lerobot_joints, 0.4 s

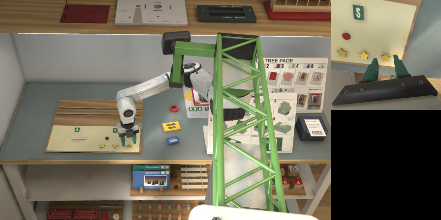R joints -16 71 -107 91 -110 75 89, 504 408 841, 0 0 -100, 40 -91 0, 43. Torso joints 497. Base. Camera -689 161 2225, 72 5 -69, 10 -99 3
{"j1.pos": -16.2, "j2.pos": 70.7, "j3.pos": -106.7, "j4.pos": 90.9, "j5.pos": -110.0, "j6.pos": 74.8, "j7.pos": 88.7, "grip.pos": 46, "t1.pos": 496.7, "forward.pos": 0.0, "left.pos": 0.0, "turn_left.pos": 0.0}

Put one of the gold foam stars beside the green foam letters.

{"j1.pos": -16.5, "j2.pos": 69.0, "j3.pos": -107.8, "j4.pos": 88.8, "j5.pos": -111.3, "j6.pos": 73.1, "j7.pos": 88.0, "grip.pos": 46, "t1.pos": 496.7, "forward.pos": 0.0, "left.pos": 0.0, "turn_left.pos": 0.0}
